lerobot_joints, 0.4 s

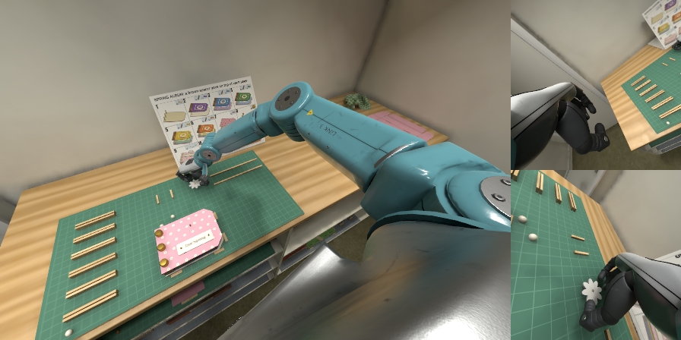R joints 91 21 -127 64 98 -17 9, 614 -126 20, 1 0 -100, 80 60 0, 30, tips 16 16 107, 16 78 108, 6 43 74. L joints 52 105 -13 121 101 -79 27, 362 417 406, 0 0 -100, -100 0 0, 13, tips 17 -27 107, 17 -67 108, 6 -44 74. Torso joints 335. Base. Head -37 47. Camera 122 -48 570, 54 -41 -73, -60 -80 0
{"right_j1.pos": 91.4, "right_j2.pos": 20.7, "right_j3.pos": -126.9, "right_j4.pos": 64.0, "right_j5.pos": 98.0, "right_j6.pos": -16.8, "right_j7.pos": 8.5, "right_grip.pos": 31, "right_thumb_x.pos": 15.8, "right_thumb_y.pos": 15.8, "right_thumb_z.pos": 107.1, "right_index_x.pos": 15.8, "right_index_y.pos": 78.0, "right_index_z.pos": 108.0, "right_middle_x.pos": 6.3, "right_middle_y.pos": 43.3, "right_middle_z.pos": 74.2, "left_j1.pos": 52.1, "left_j2.pos": 105.5, "left_j3.pos": -13.3, "left_j4.pos": 121.4, "left_j5.pos": 101.3, "left_j6.pos": -78.9, "left_j7.pos": 27.4, "left_grip.pos": 14, "left_thumb_x.pos": 17.1, "left_thumb_y.pos": -26.9, "left_thumb_z.pos": 106.9, "left_index_x.pos": 17.3, "left_index_y.pos": -66.8, "left_index_z.pos": 108.0, "left_middle_x.pos": 6.3, "left_middle_y.pos": -43.5, "left_middle_z.pos": 74.0, "t1.pos": 334.6, "forward.pos": 0.0, "left.pos": 0.0, "turn_left.pos": 0.0, "pan.pos": -36.9, "tilt.pos": 47.1}

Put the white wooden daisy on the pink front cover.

{"right_j1.pos": 89.9, "right_j2.pos": 20.8, "right_j3.pos": -125.6, "right_j4.pos": 63.1, "right_j5.pos": 96.6, "right_j6.pos": -16.8, "right_j7.pos": 8.6, "right_grip.pos": 29, "right_thumb_x.pos": 15.8, "right_thumb_y.pos": 17.8, "right_thumb_z.pos": 106.1, "right_index_x.pos": 15.8, "right_index_y.pos": 76.0, "right_index_z.pos": 107.0, "right_middle_x.pos": 6.3, "right_middle_y.pos": 43.1, "right_middle_z.pos": 74.2, "left_j1.pos": 52.1, "left_j2.pos": 105.5, "left_j3.pos": -13.4, "left_j4.pos": 121.4, "left_j5.pos": 101.2, "left_j6.pos": -78.9, "left_j7.pos": 27.4, "left_grip.pos": 14, "left_thumb_x.pos": 17.0, "left_thumb_y.pos": -27.0, "left_thumb_z.pos": 106.9, "left_index_x.pos": 18.2, "left_index_y.pos": -66.5, "left_index_z.pos": 108.0, "left_middle_x.pos": 6.3, "left_middle_y.pos": -43.6, "left_middle_z.pos": 74.2, "t1.pos": 334.7, "forward.pos": 0.0, "left.pos": 0.0, "turn_left.pos": 0.0, "pan.pos": -36.9, "tilt.pos": 47.1}
